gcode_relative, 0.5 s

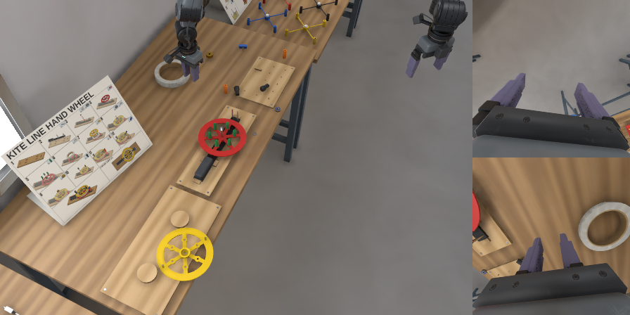R 29 -682 919, 0 0 -100, -85 -53 0, 34. L 463 -18 1118, 0 0 -100, 0 100 0, 94. Base. Camera 1260 -938 2097, -55 20 -81, 34 94 0

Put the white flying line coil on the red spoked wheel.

T1 G91 G1 X-92.5 Y-11.7 Z-9.2 A0.1 B0.0 C5.0 S33.9
